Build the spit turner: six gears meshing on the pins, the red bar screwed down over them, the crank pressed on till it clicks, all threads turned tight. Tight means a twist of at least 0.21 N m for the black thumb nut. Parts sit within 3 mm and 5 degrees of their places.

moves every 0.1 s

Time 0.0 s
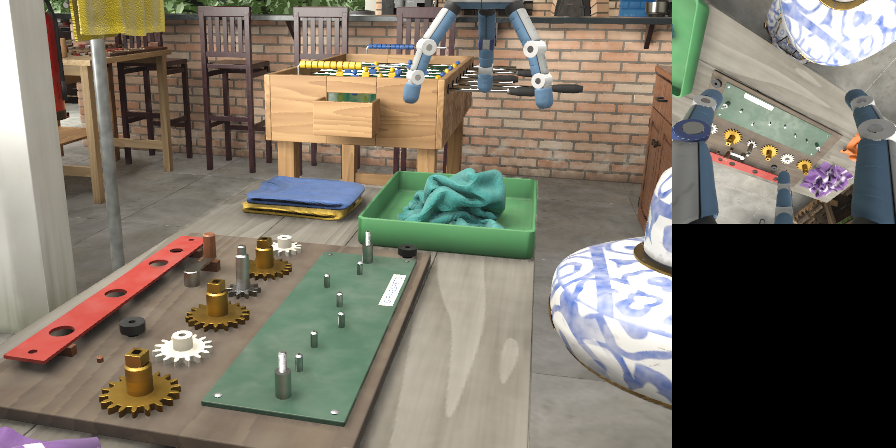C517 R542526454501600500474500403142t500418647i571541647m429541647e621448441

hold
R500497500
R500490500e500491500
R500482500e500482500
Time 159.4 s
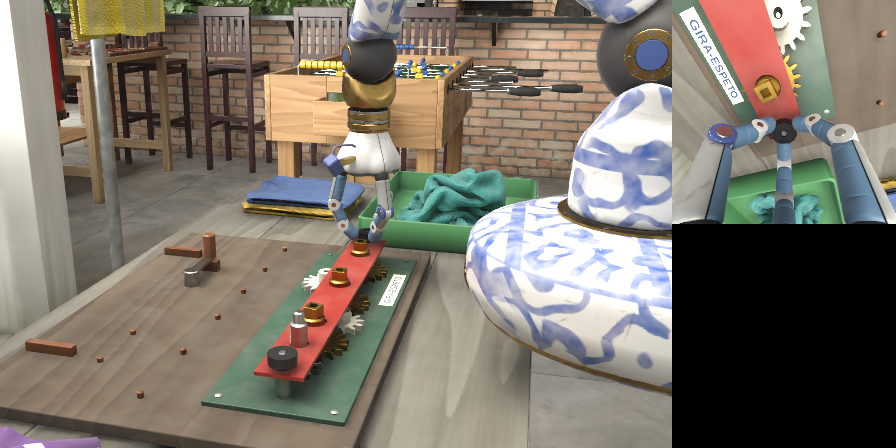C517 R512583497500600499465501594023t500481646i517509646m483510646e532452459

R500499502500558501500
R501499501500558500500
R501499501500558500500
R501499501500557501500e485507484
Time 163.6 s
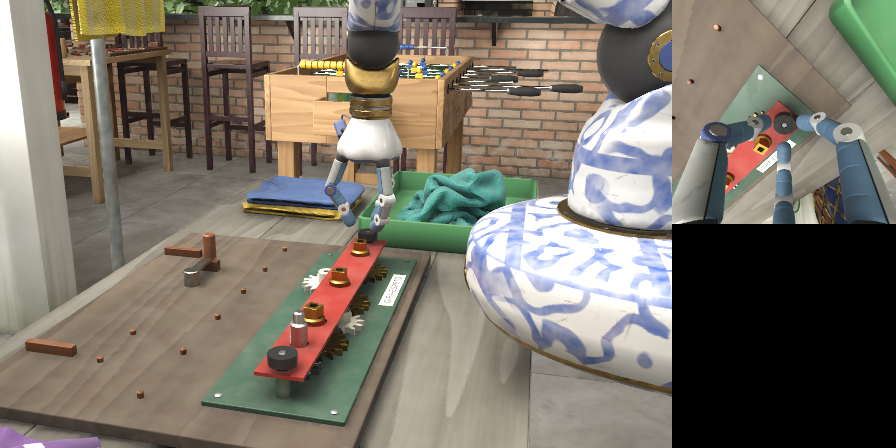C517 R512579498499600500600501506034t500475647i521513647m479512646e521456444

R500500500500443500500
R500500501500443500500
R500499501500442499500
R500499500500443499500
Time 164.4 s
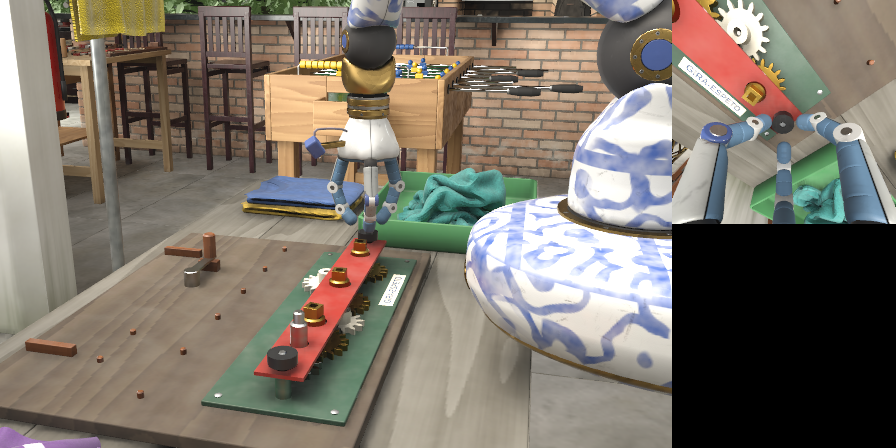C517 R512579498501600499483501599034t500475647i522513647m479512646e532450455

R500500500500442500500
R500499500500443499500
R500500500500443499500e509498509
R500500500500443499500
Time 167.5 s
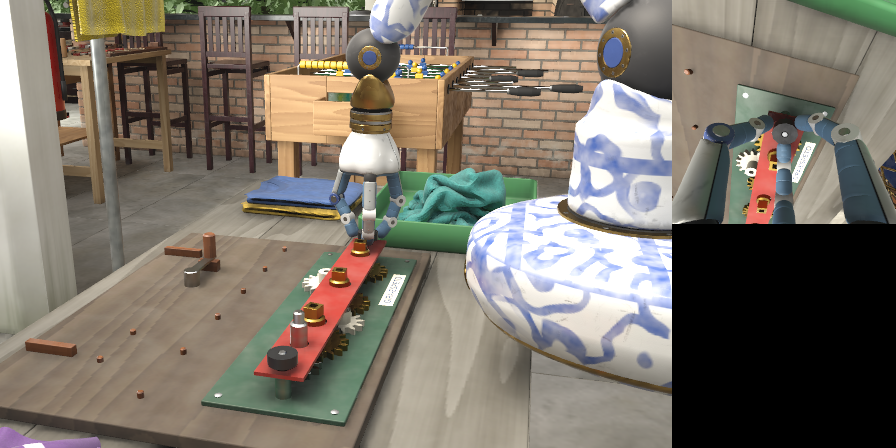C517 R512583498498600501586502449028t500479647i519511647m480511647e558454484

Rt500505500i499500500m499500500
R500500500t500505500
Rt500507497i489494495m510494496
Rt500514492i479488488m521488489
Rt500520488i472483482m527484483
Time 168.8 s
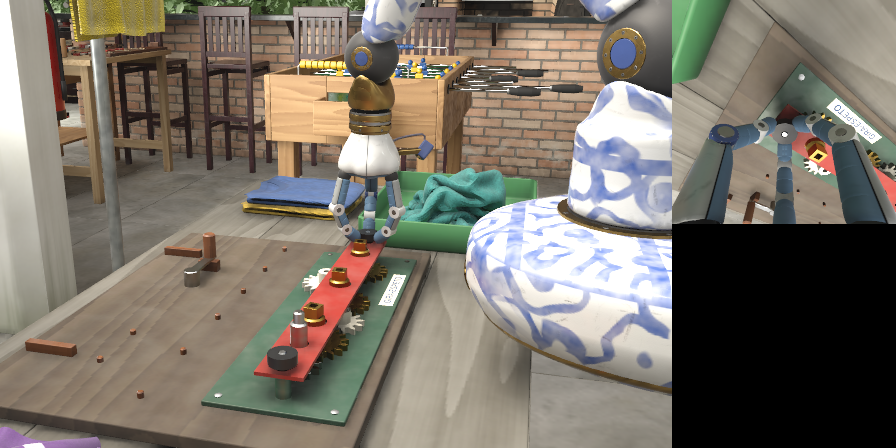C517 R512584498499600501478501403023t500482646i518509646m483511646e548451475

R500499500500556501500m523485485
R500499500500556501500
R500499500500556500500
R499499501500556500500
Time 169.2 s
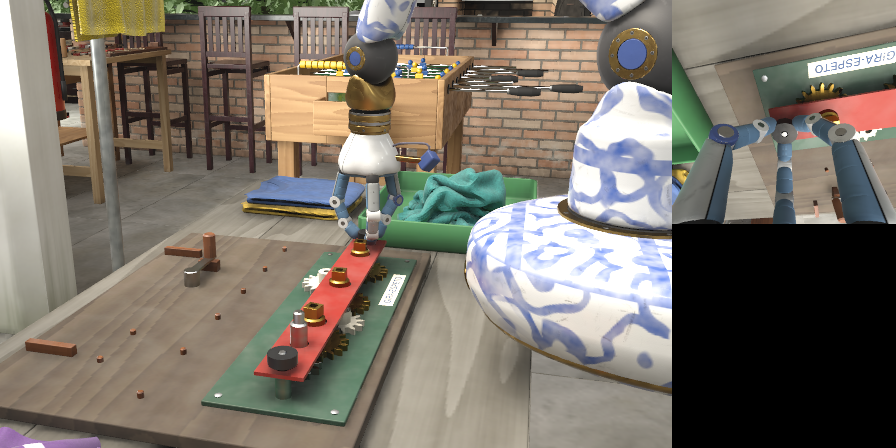C517 R512584498500600501413501451023t500482646i518509646m483511646e542450470

R499499501500556501500
R500499501500556501500
R500499501500557500500
R500499501500557500500
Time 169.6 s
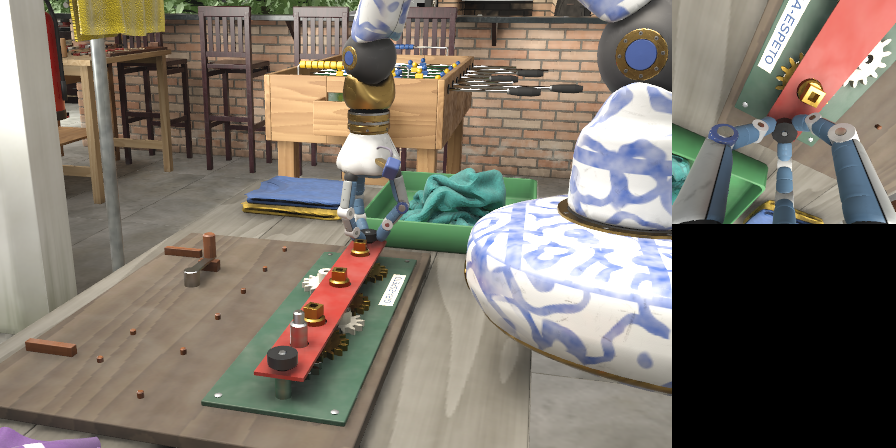C517 R512584498501600500405501531023t500481646i518508646m484510646e537451465

R500499501500557501500i473487483m522485486
R500499501501556501500
R500499501501556500500
R500499501500557500500e485504485
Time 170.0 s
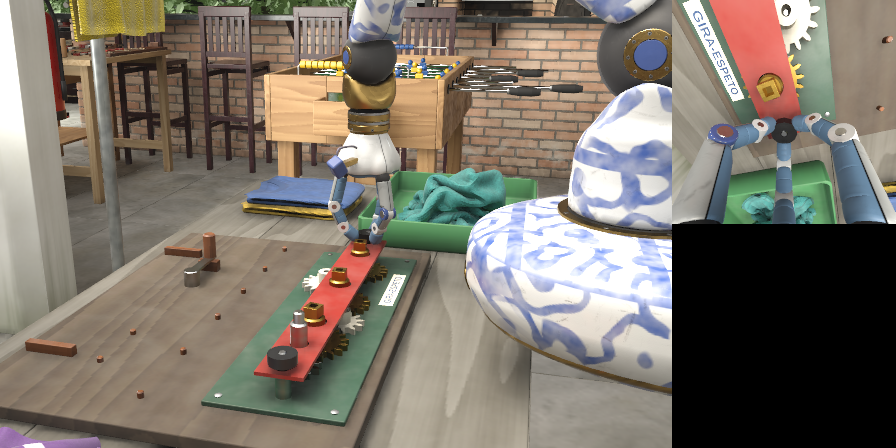C517 R512584498501600499459501591023t500481646i518509646m483510646e532452460

R500499501500557501500
R500499501501556501500
R500499501501556501500
R500499501500557501500i475486484m523485485
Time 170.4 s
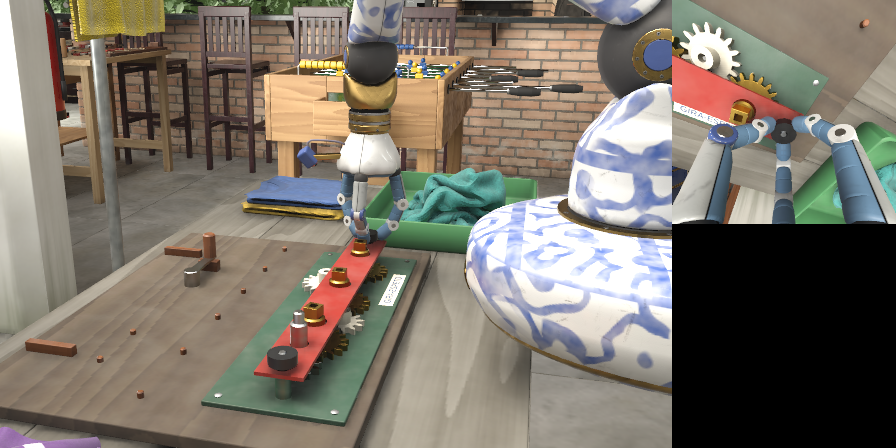C517 R512584498499600499540501592022t500481646i516509646m482509646e526454454

R501499501500556500500
R501499501500556500500
R500499500500551501500
R500499501500543501500t501521488i477485484
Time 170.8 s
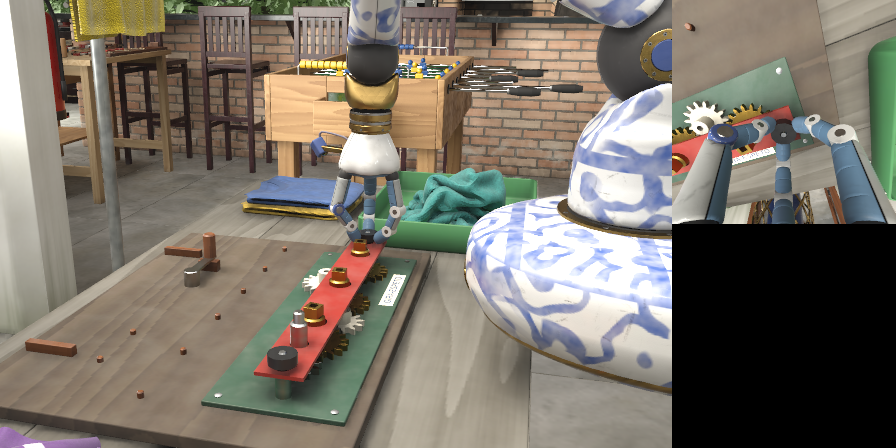C517 R511584498498600499594502535023t500481646i516510646m482509646e521457449

R500499501500529500500
R500499501501513500500
R500499501501503500500
hold
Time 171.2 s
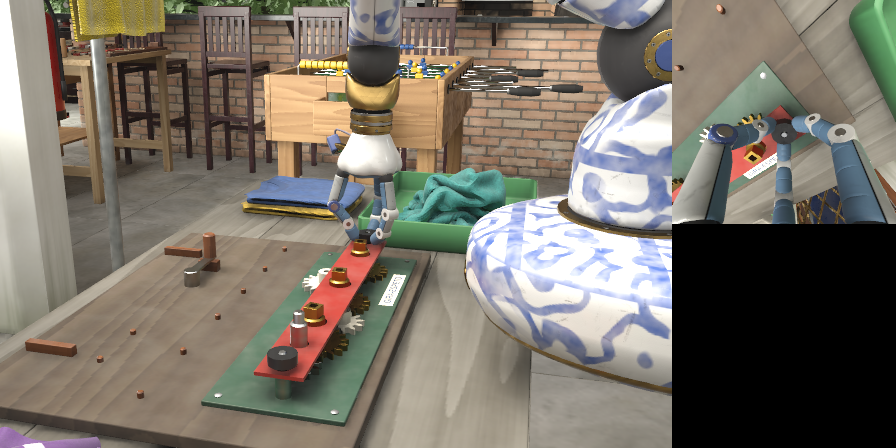C517 R511584497498600500600502509023t500482646i517509646m482510646e520458447

hold
R500499501500521500500
R500499502500542500500
R500498502500551500500
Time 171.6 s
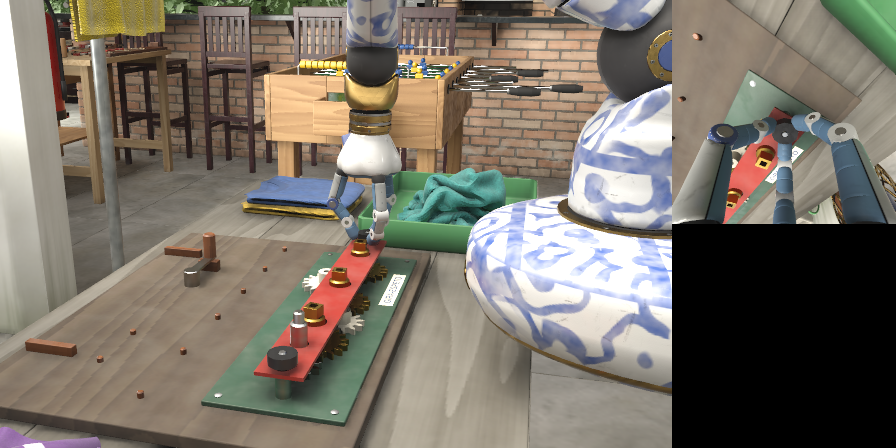C517 R511584497498600500596501471023t500482645i519508646m484511646e517460444

R500498503500549501500
R500498503501532501500t501520489i472488483m520481485
R501498503501512500500
Rt501519490i470491483m516477485
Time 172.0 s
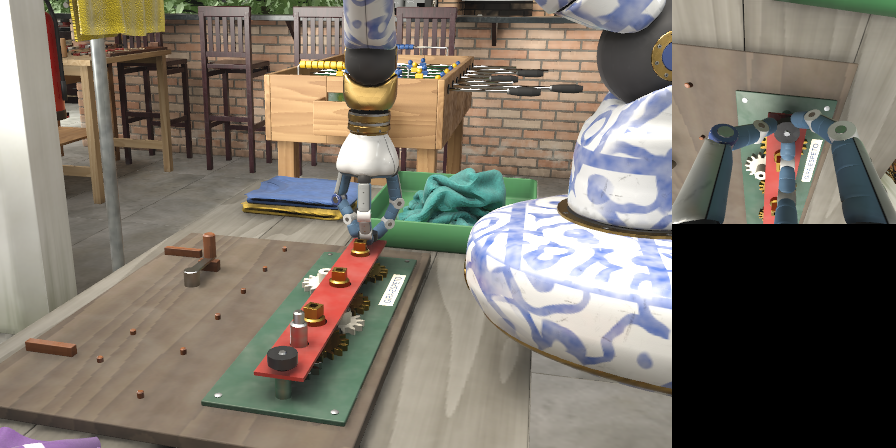C517 R511584497498600501578502438022t500483645i521505646m487513645e515463441

Rt501519490i469492483
R502498503500502500500
R502498503500513500500t501519490i469492483
R502498503500526500500t501519490i469493483m516478486e493507492
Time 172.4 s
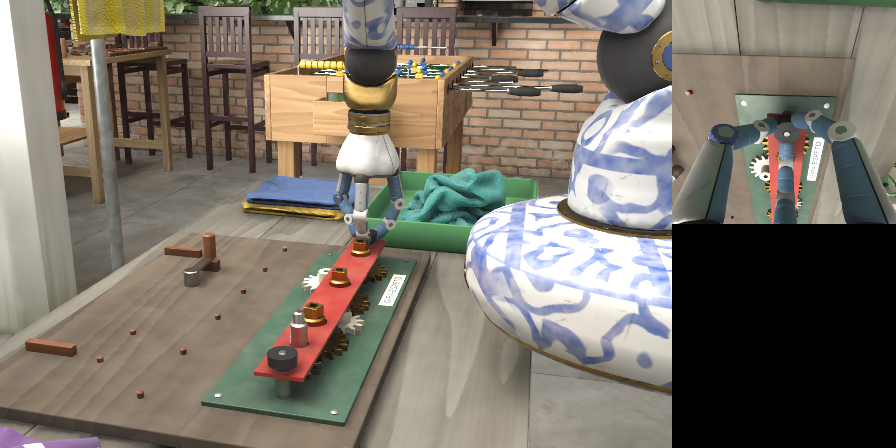C517 R511584498498600500570502429022t500483645i521506646m486512645e514463440

R502498503500532500500t501519490i468493483
R502499502500530500500t502519490i468494483
R501499501500519500500t502517490m519475483
R501499501501508500500t502517490i469498483m517472483
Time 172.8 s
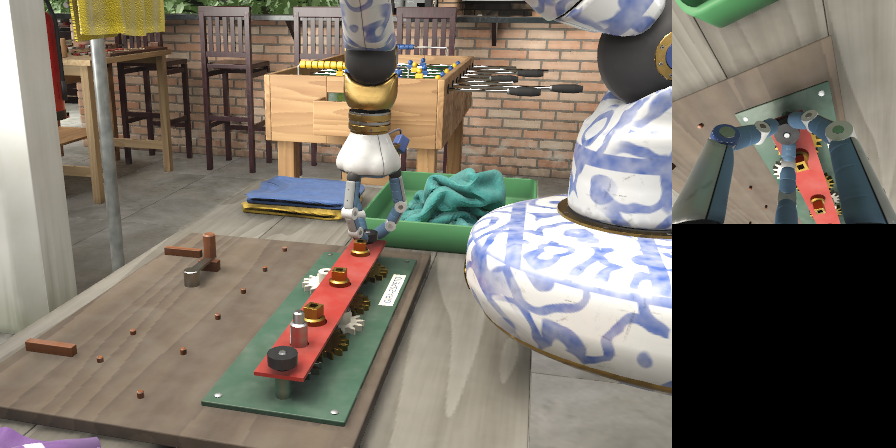C517 R511584498498600501542501409021t500485645i519503646m486515646e512466438

Rt502517490i468500483m516470483
Rt502516491i467501483
R501499500500503500500t502516491i467502483m515469483
R501499500500516500500t502516491m515468483
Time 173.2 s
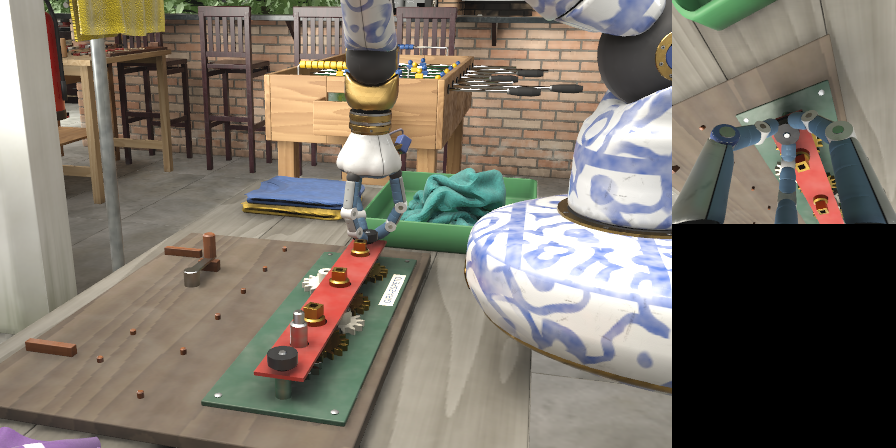C517 R511584498498600502538502407021t500485645i519503646m486515646e512466437

R500498501500527500500t502516491i466503483m515467482
R500498501500521500500t502516491i466504483
Rt502516491i465505482
Rt502516491
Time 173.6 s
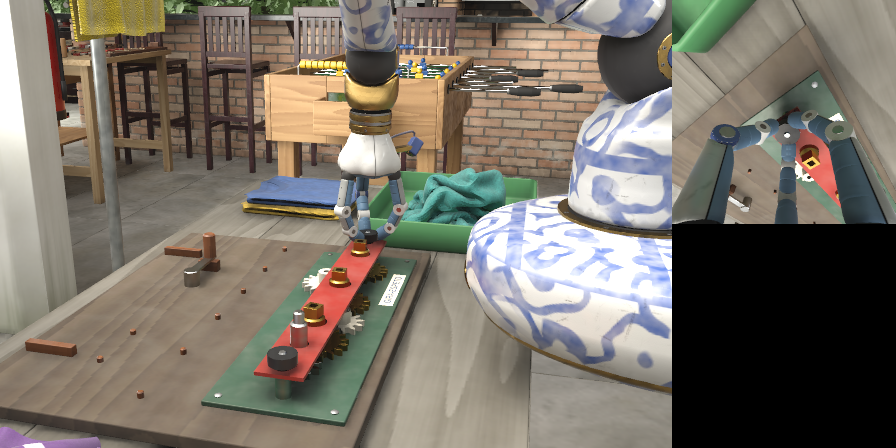C517 R511584498498600502516502401021t500485645i519503646m486515646e510468436

R500499500t502516491
Rt502512494i472502487m514475487
Rt501504498i492499497m505493497
Rt500499500i500501500m499500500
Rt500499500i501502500m498500500
R501499500499501499500t500498500i500502500m497499500
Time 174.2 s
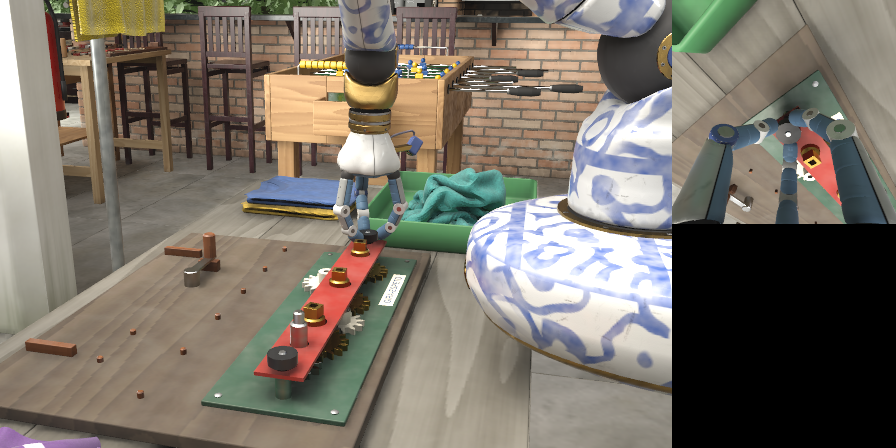C517 R511584499498600502516502401026t500483645i522503646m485518646e510468436

Rt500497500i500502500m497499500
Rt500493500i503505500m494500500
Rt500493501i504507500m493499500
Rt500494501i502509500m494498500
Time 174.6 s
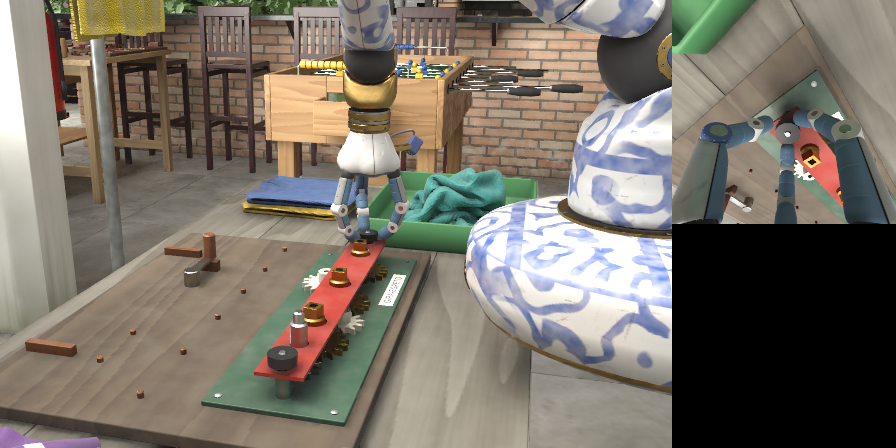C517 R511584498499600501515501401035t500477645i525508646m478517646e510468436

Rt500496501i500506500m497497500
R500499500
R500493500i499501500
R498487499500499500500i499501500
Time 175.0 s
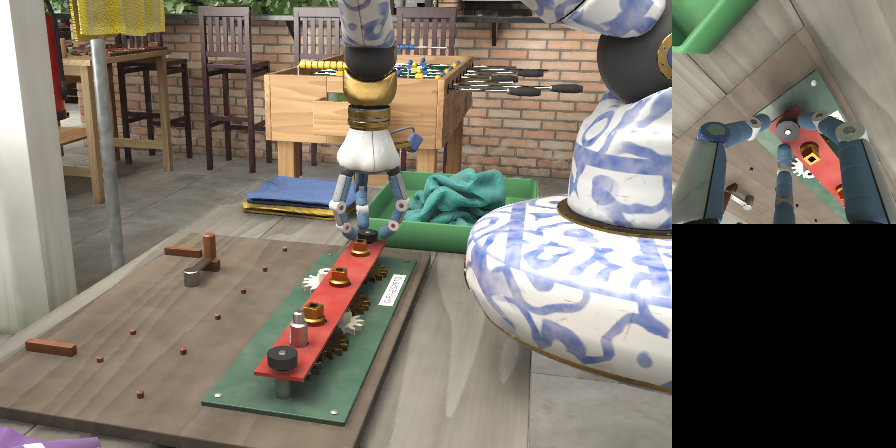C517 R511582498499600501515501401038t500474646i524513646m476514646e511467436

R488482496500493500500
R477482492500483500500
R472487491500469500500
R472493492500457499500
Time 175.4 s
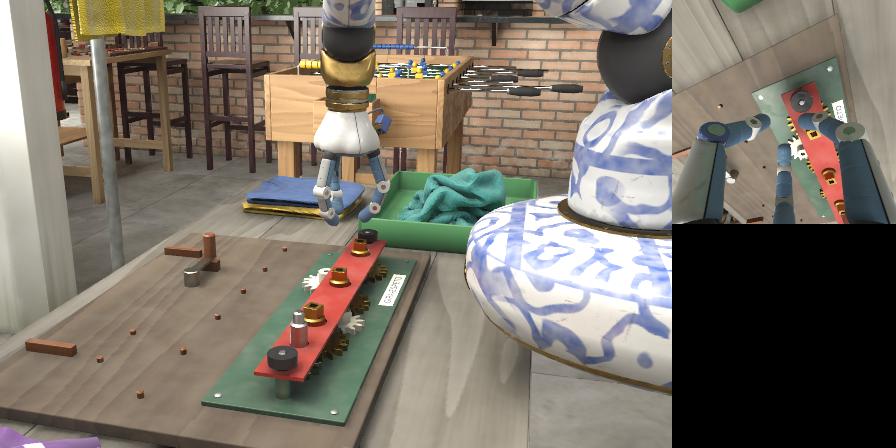C517 R502576495499600501547502412038t500474646i524514646m476514646e513463431

R475496493500450499500e504495500
R477498493500448500500
R480499493500448500500
R481500494500447499500
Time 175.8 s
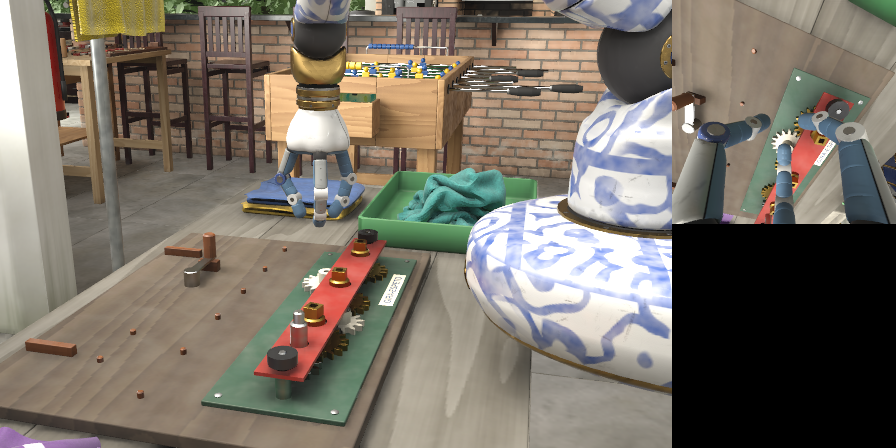C517 R493575492499600500595501469038t500474646i524514646m476514646e515461432

R483500495500447499500
R483500495500447500500
R484500495500447500500
R484500495500447500500
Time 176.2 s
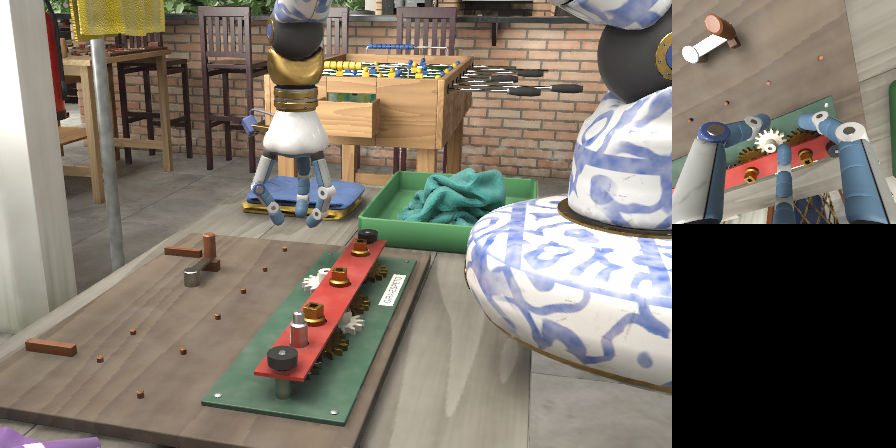C517 R485575490499600500589501545038t500474646i524514646m476514646e517459436

R484501495500448500500
R484501495500448499500
R485500495500447499500
R484500495500447500500
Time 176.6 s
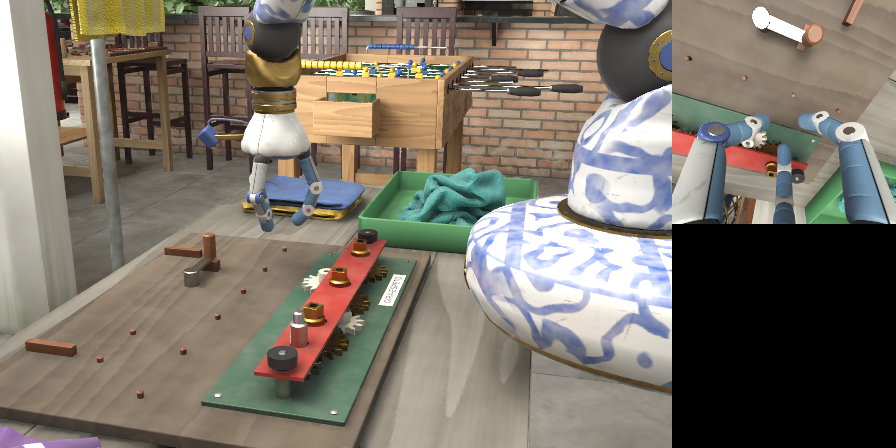C517 R479575487500600500532500595038t500474646i523514646m476514646e518458441

R484501495500447500500e501501508
R484502495500447500500
R484502495500447500500
R483501495501448500500
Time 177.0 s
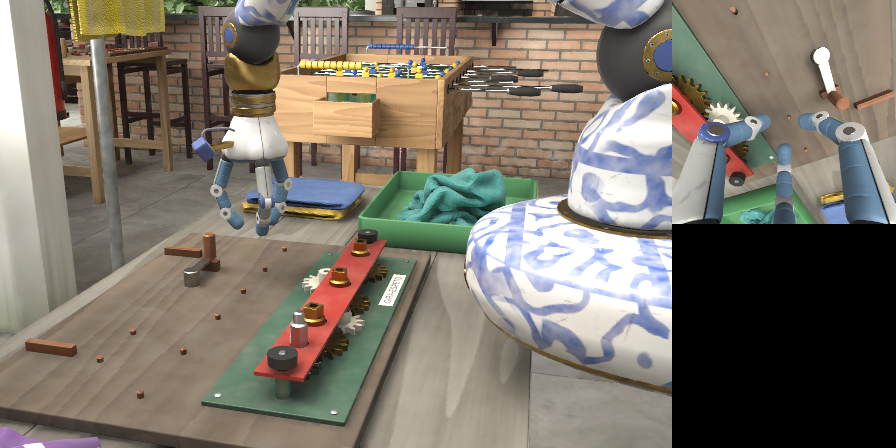C517 R472576485500600500456500590038t500474646i523514646m476514646e519459445

R482502494501447500500
R481502493500447499500
R480503494500447499500
R478505493500448500500
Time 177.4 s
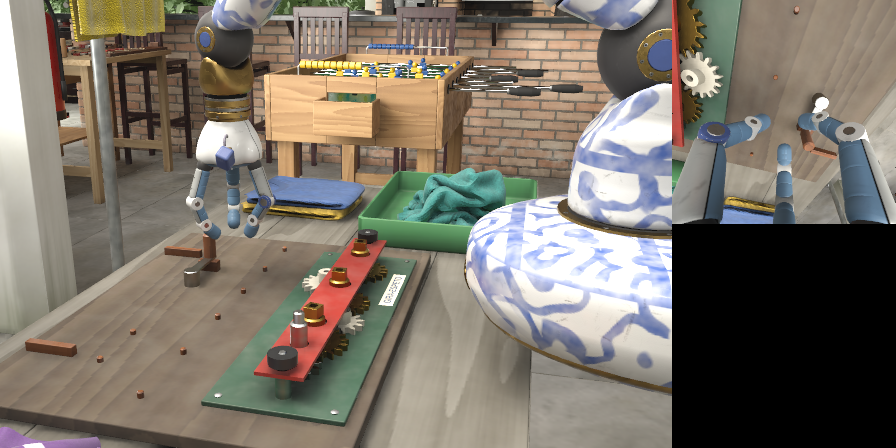C517 R464577482500600501405500532038t500474646i523514646m476514646e518461450

R475507492500451500500
R473509491500457500500
R474513492500470500500
R479517492500483500500
